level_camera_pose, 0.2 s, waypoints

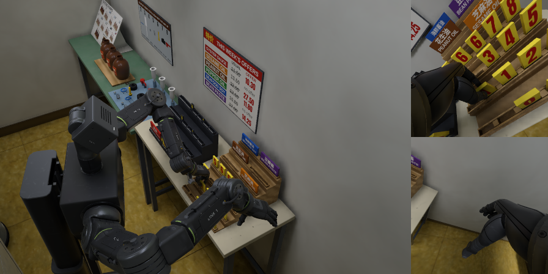R 157 938 662, 0 100 0, 98 0 19, 81, tips 13 -10 103, 18 89 104, 3 90 105, -11 90 102, -24 88 86. L -7 1265 1090, 0 100 0, -86 0 -51, 0, tips 13 -29 104, 14 -47 106, 5 -37 59, -8 -34 53, -18 -33 48. Base. Camera 1344, 0 67 74, 100 0 0
R539734416500600500598500519081t500500500i500500500m500500500r500500500l500500500 L498816522500600500414500449000t500500500i500500500m500500500r500500500l500500500 B500500500

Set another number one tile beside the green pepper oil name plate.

L498811523t501496499i501504499
